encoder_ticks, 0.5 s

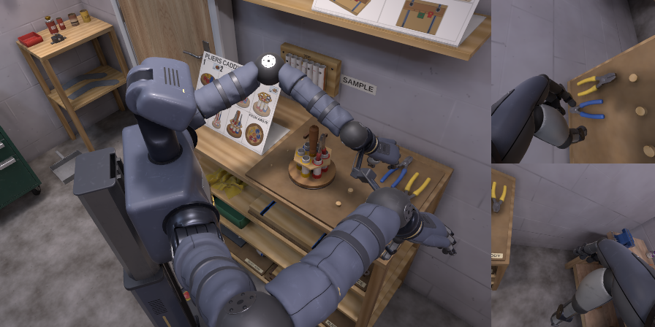R joints -11 127 18 115 100 -49 42, 505 -328 306, 0 0 -100, 100 0 0, 96, tips 15 -12 123, 21 106 124, 4 106 125, -13 107 122, -28 104 102. L joints 106 10 -118 80 63 -57 47, 670 31 151, 22 40 -89, -87 48 0, 22, tips 15 -21 125, 15 -73 126, 6 -43 74, -10 -40 66, -22 -39 59. Torso joints 714. Base. Camera 113 -656 1004, 13 70 -70, 96 -27 -9
1919,3489,2255,3352,3189,1493,2526,96,15,-12,123,21,106,124,4,106,125,-13,107,122,-28,104,102,3255,2159,701,2953,2768,1400,2579,22,15,-21,125,15,-73,126,6,-43,74,-10,-40,66,-22,-39,59,714,0,0,2048

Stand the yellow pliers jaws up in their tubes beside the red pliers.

1920,3489,2254,3353,3189,1493,2526,96,15,-12,123,21,106,124,4,106,125,-13,107,122,-28,104,102,3075,2083,775,2637,2965,1667,2018,22,15,-22,125,15,-73,126,6,-43,74,-10,-40,66,-21,-39,59,714,0,0,2048
